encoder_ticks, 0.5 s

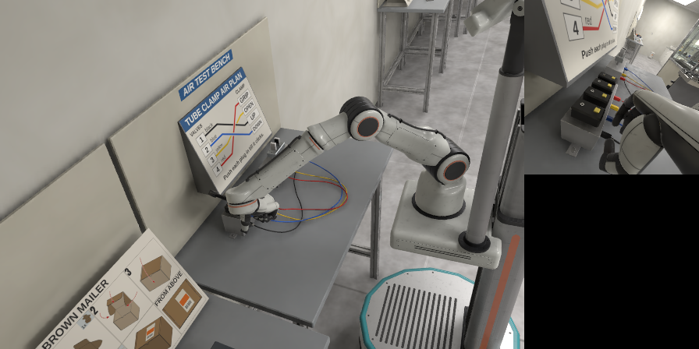R joints -37 45 76 -64 95 122, 652 249 48, 24 -2 -97, -10 -99 -1, 16, tips 24 42 155, 24 97 157, 9 62 105, -14 57 93, -30 56 84. Torso joints 525. Base. Camera 26 1228 1122, 39 -70 -60, -91 -40 -13
1633,2559,2917,1320,3127,3436,16,24,42,155,24,97,157,9,62,105,-14,57,93,-30,56,84,525,0,0,2048

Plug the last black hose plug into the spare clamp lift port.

1678,2463,3028,1350,3152,3473,14,24,41,155,25,92,156,9,62,105,-14,57,93,-30,56,84,525,0,0,2048
